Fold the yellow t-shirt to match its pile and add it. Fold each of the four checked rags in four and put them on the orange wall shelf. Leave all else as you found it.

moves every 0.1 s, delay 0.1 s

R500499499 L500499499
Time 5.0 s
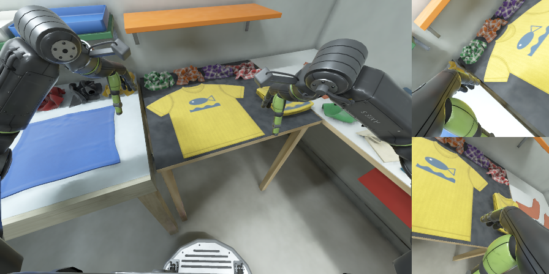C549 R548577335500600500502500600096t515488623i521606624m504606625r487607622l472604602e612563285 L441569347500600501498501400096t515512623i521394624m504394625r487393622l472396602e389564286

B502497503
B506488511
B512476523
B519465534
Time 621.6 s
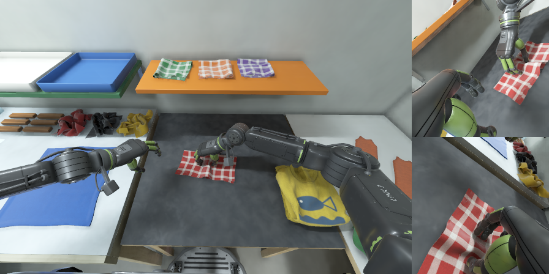C549 R501647338499600500402499519034t515520624i524568625m506569625r490540566l478539559e588583295 L452618323520595524440531426060t515491625i523416625m506416625r490460566l478461559e370557251

Rt500505500i500495500m500495500
Rt500499500i500495500m500495500
Rt500499500i500495500m500495500
Ri500495500m500495500
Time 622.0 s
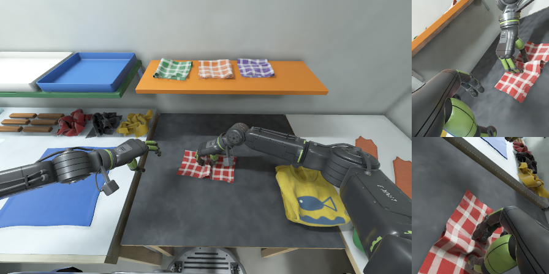C549 R501647338499600500402499519027t515522624i524563625m506563625r490540566l478539559e588583295 L452618323520595524440531426060t515491625i523416625m506416625r490460566l478461559e370557251

Ri500495500m500495500
Ri500495500m500495500
Ri500495500m500495500
Ri500495500m500495500
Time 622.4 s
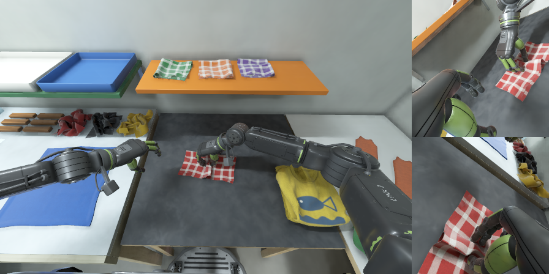C549 R501647338499600500402499519021t515521624i524557625m506557625r490540566l478539559e588583295 L452618323520595524440531426060t515491625i523416625m506416625r490460566l478461559e370557250

Ri500495500m500495500
Ri500495500m500495500
Ri500495499m500495500
Ri500495499m500495500
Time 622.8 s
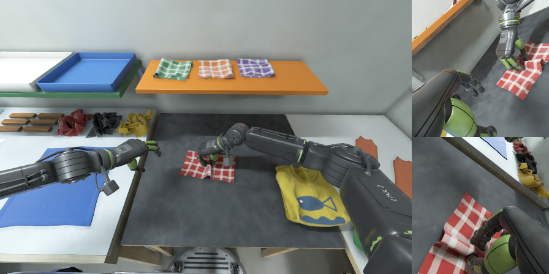C549 R501647338499600500402499519015t515521624i524551626m507551625r490540566l478539559e588583295 L452618323520595524440531426060t515491625i523416625m506416625r490460566l478461559e370557250

Rt501510499i499497499m499497499
Rt501518497i498494498m499495497r500500497l501500498
Rt502525494i497492496m499493495
Ri497492497m499492496r500500497l501501497
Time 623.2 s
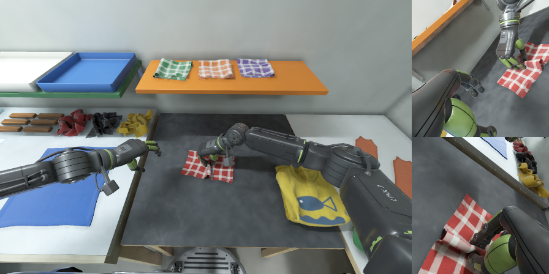C549 R501647338499600500402499519001t515530623i523545624m506547624r490540564l479539558e588583295 L452618323520595524440531426060t515491625i523416625m506416625r490460566l478461559e370557250

Rt502519495i497492497m499491496r500500497
Rl501500498
Rt502519494r500500497l500500498
Rt502520494m500491495l500500498
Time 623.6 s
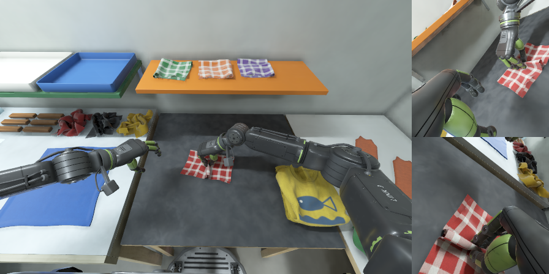C549 R501647338499600500402499519000t515530624i524545624m505546625r490540560l479540555e588583295 L452618323520595524440531426060t515491625i523416625m506416625r490460566l478461559e370557250

Rr500501497l500500498
Rl500501498
Rr500501498l500501498
Rr500501498
Rl500501499
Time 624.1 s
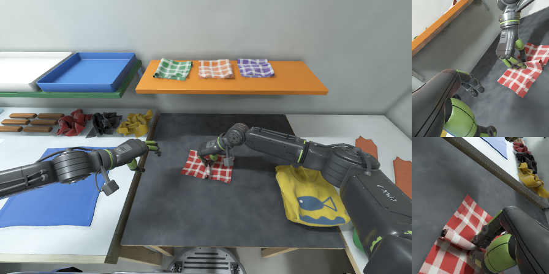C549 R501647338499600500402499519000t515530624i524545624m505546625r490542557l478541552e588583295 L452618323520595524440531426060t515491625i523416625m506416625r490460566l478461559e370557250

Rr499501499l500501499
Rr499501499
hold
hold
Rr500501500
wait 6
R501498499
R501495499
R502490499
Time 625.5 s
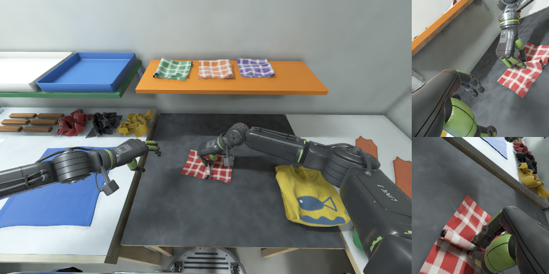C549 R501646338499600500402499519000t515530624i524545624m505545625r490543556l478542551e588583295 L452618323520595524440531426060t515491625i523416625m506416625r490460566l478461559e370557250

R502485499
R501484499
R501484499
R501484499
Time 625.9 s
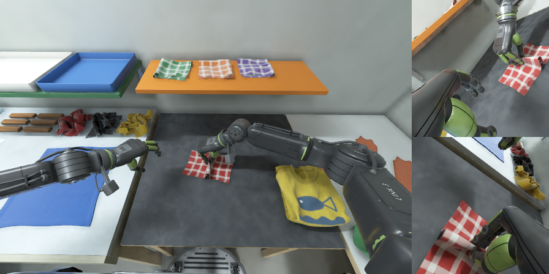C549 R501640338499600500402499519000t515530624i524545624m505545625r490543556l478542551e590580296 L452618323520595524440531426060t515491625i523416625m506416625r490460566l478461559e370556250

R501484499
R501485499
R501485499
R502488499
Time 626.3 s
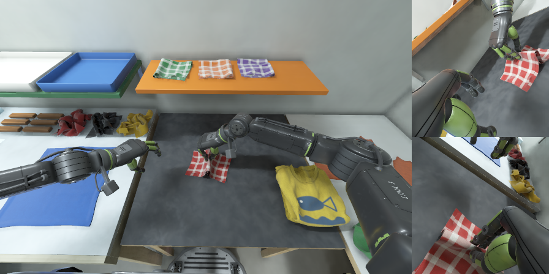C549 R502634338499600500402499519000t515530624i524545624m505545625r490543556l478542551e591578296 L452618323520595524440531426060t515491625i523416625m506416625r490460566l478461559e370556250

R501490499
hold
hold
R501499499
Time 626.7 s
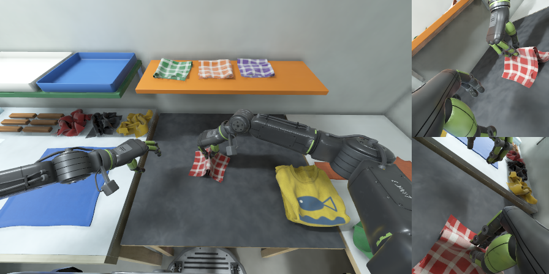C549 R502632338499600500402499519000t515530624i524545624m505545625r490543556l478542551e591577296 L452618323520595524440531426060t515491625i523416625m506416625r490460566l478461559e370556250

hold
R502498499
R503492499500502500500e503493501
R505484500500503501500
R508475500501504502500
R512468500501506502500
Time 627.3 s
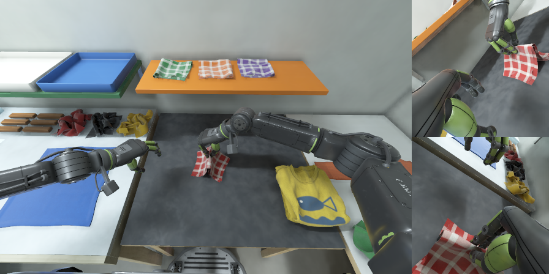C549 R504626338498600501403498523000t515530624i524545624m505545625r490543556l478542551e594573296 L452618323520595524440531426060t515491625i523416625m506416625r490460566l478461559e370557250

R514466500500506501500
R514467500500506501500
R515468500500506502500
R516469501500507502500
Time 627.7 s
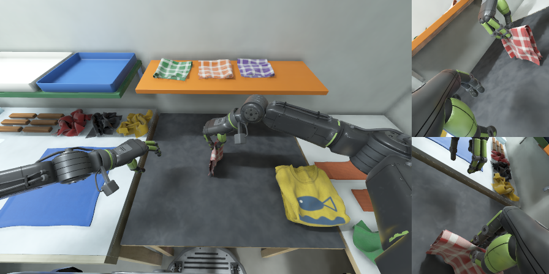C549 R508614339496600501405496531000t515530624i524545624m505545625r490543556l478542551e600567294 L452618323520595524440531426060t515491625i523416625m506416625r490460566l478461559e370557250

R518470500501509502500e516484492
R519471500501511501500e517482491
R521472500501512501500
R522473499500512501500
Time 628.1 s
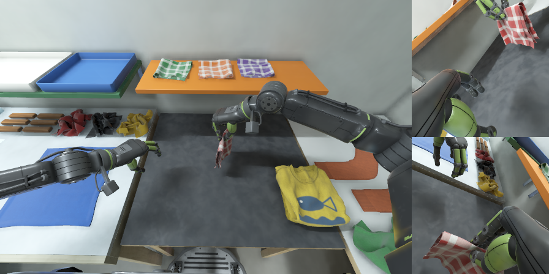C549 R516601339494600503411494545000t515530624i524545624m505545625r490543556l478542551e608560290 L452618323520595524440531426060t515491625i523416625m506416625r490460566l478461559e370557250

R524473499500512501500
R525474500501512501500
R526474500501512500500
R526474499500512500500
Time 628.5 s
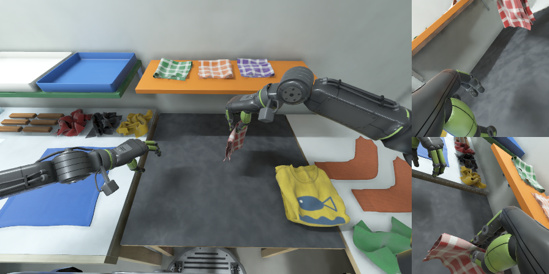C549 R527589340494600506422491562000t515530624i524545624m505545625r490543556l478542551e615555284 L452618323520595524440531426060t515491625i523416625m506416625r490460566l478461559e370556250

R526475499500512501500
R526475500501512501500
R526475501501512501500
R525475501500512501500
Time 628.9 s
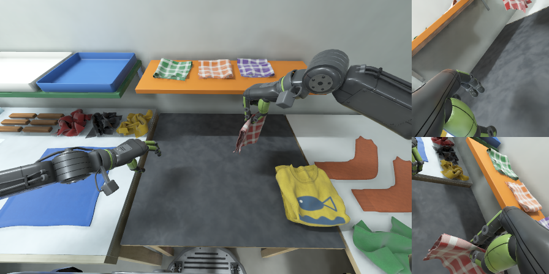C549 R538578341493599508435489575000t515530624i524545624m505545625r490543556l478542551e620551278 L452618323520595524440531426060t515491625i523416625m506416625r490460566l478461559e369557250

R525475501500512500500
R525474502500512499500
R525474502500512500500
R525475503500512500500e505487491
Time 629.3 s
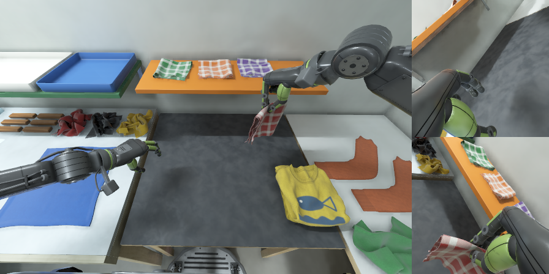C549 R549568342494599509449489586000t515531624i524545624m505545625r490543556l478542551e623547273 L452618323520595524440531426060t515491625i523416625m506416625r490460566l478461559e369557250

R525475503500512500500
R526475504500512500500
R526476505500512500500
R525477506500513499500
